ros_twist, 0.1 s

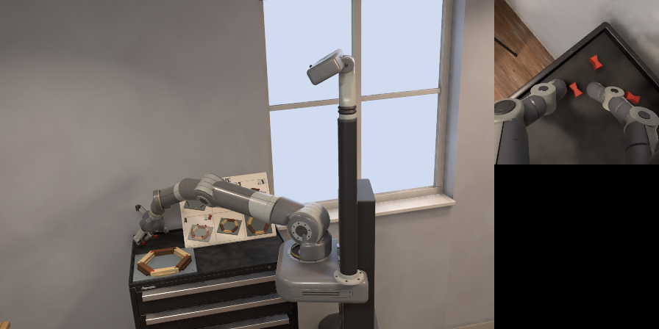R 832 -465 26, 51 -25 -82, -42 -91 2, 25, tips 0 -25 176, 30 125 157, 0 23 178, -30 124 157. Base. Camera 15 1476 1007, 15 -94 -30, -99 -13 -7

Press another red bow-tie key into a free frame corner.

twist: {linear: {x: 0.000, y: 0.000, z: 0.000}, angular: {x: 0.00, y: 0.00, z: 0.00}}
gripper: {position: 0.015}
thumb: {thumb_x: 0.000, thumb_y: 0.000, thumb_z: 0.000}
index: {index_x: 0.000, index_y: 0.000, index_z: 0.000}
middle: {middle_x: 0.000, middle_y: 0.000, middle_z: 0.000}
ring: {ring_x: 0.000, ring_y: 0.000, ring_z: 0.000}
cmd_vel: {linear: {x: 0.000, y: 0.000}, angular: {z: 0.00}}
